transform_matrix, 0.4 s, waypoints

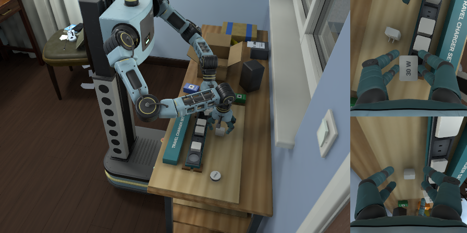R 507 -242 130, 1 17 -99, -99 10 1, 57, tips 19 -37 131, 19 37 131, -19 37 131, -19 -37 131. L 438 -107 113, 12 -46 -88, -97 -24 -1, 36, tips 19 26 131, 19 -26 131, -19 -27 131, -19 27 131. Base. Camera 500 -1156 1045, -16 71 -69, 98 22 0
right matrix: -0.105 -0.994 0.007 0.507 -0.980 0.104 0.168 -0.242 -0.168 0.011 -0.986 0.130; gripper: 0.057; thumb: 0.019 -0.037 0.131; index: 0.019 0.037 0.131; middle: -0.019 0.037 0.131; ring: -0.019 -0.037 0.131
left matrix: 0.208 -0.971 0.121 0.438 -0.854 -0.241 -0.462 -0.107 0.477 -0.007 -0.879 0.113; gripper: 0.036; thumb: 0.019 0.026 0.131; index: 0.019 -0.026 0.131; middle: -0.019 -0.027 0.131; ring: -0.019 0.027 0.131
base: 0.000 0.000 0.000

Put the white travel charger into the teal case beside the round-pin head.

right gripper: 0.058
left matrix: -0.002 -1.000 0.008 0.415 -0.876 -0.002 -0.482 -0.119 0.482 -0.008 -0.876 0.105; gripper: 0.037; middle: -0.019 -0.020 0.130; ring: -0.019 0.020 0.129
